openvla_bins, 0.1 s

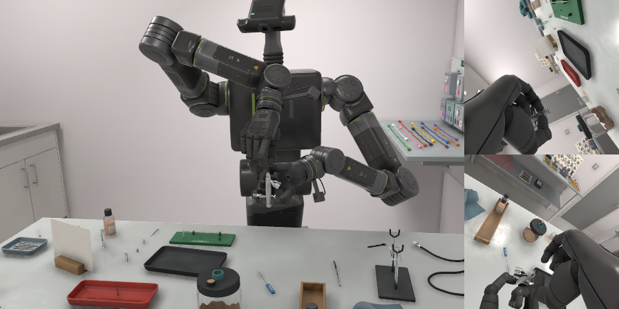R 79 34 971, 1 98 18, -40 17 -90, 8, tips 18 31 107, 18 63 108, 6 44 74, -10 40 66, -21 39 60. L 80 112 986, -36 47 -81, 92 6 -38, 0, tips 18 -35 106, 19 -55 108, 7 -45 63, -10 -43 56, -22 -42 51. Base. Camera 502, -4 -97 -24

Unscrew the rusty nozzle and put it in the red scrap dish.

128 128 128 128 128 128 22 128 128 128 128 128 128 128 128 128 128 128 128 128 128 128 128 128 128 128 128 128 0 128 128 128 128 128 128 128 128 128 128 128 128 128 128 128 128 128 128
